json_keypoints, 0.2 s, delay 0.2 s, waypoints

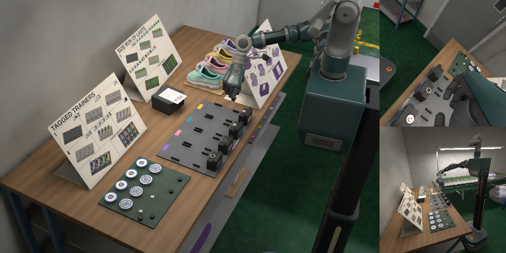R 395 -320 1034, 1 -1 -100, 4 100 -1, 14, tips 18 27 106, 17 67 108, 6 44 74, -10 40 66, -22 39 59. Base. Camera 84 1123 2115, 26 -72 -65, -94 -34 0
{"arm": {"points": [394.5, -319.4, 1154.2, 394.7, -337.2, 1034.3, 396.2, -303.5, 1034.1], "thumb": [17.5, 26.5, 106.4], "index": [17.3, 66.9, 108.0], "middle": [6.4, 43.7, 74.0], "ring": [-9.8, 40.3, 65.6], "little": [-21.6, 39.2, 59.3]}, "base": [0.0, 0.0, 0.000]}

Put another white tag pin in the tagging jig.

{"arm": {"points": [422.1, -264.1, 1226.5, 421.7, -281.7, 1106.6, 423.0, -248.1, 1106.4], "index": [17.4, 66.6, 107.9], "middle": [6.4, 43.5, 73.4], "ring": [-9.9, 41.3, 65.0], "little": [-20.8, 39.1, 58.6]}}
